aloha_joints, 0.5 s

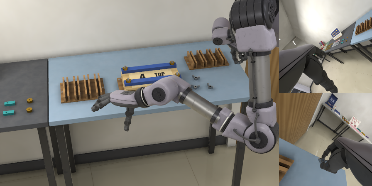R joints -20 27 91 13 -106 158, 161 -506 75, 0 0 -100, -92 -39 0, 4, tips 14 32 125, 21 59 126, 5 44 68, -12 41 60, -27 38 55. L joints -20 18 130 0 -50 0, 432 342 310, 41 23 -89, -91 21 -36, 96, tips 15 12 123, 26 -105 124, 5 -106 125, -16 -106 122, -40 -102 103. Torso joints 658. Base. Camera -102 1398 1264, 31 -75 -59, -93 -36 -3
[-0.352, 0.315, 2.270, 0.000, -0.868, -0.001, 1.00, 0.015, 0.012, 0.123, 0.026, -0.105, 0.124, 0.005, -0.106, 0.125, -0.016, -0.106, 0.122, -0.040, -0.102, 0.103, -0.350, 0.472, 1.590, 0.227, -1.843, 2.763, 0.04, 0.014, 0.032, 0.125, 0.021, 0.059, 0.126, 0.005, 0.044, 0.068, -0.012, 0.041, 0.060, -0.027, 0.038, 0.055, 0.658, 0.000, 0.000, 0.000]

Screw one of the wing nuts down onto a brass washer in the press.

[-0.352, 0.319, 2.269, 0.000, -0.867, 0.003, 1.00, 0.015, 0.012, 0.123, 0.026, -0.105, 0.124, 0.005, -0.106, 0.125, -0.016, -0.106, 0.122, -0.040, -0.102, 0.103, -0.349, 0.471, 1.592, 0.227, -1.846, 2.763, 0.00, 0.016, 0.038, 0.123, 0.020, 0.053, 0.124, 0.005, 0.044, 0.067, -0.011, 0.041, 0.060, -0.027, 0.038, 0.054, 0.658, 0.021, 0.038, 0.053]
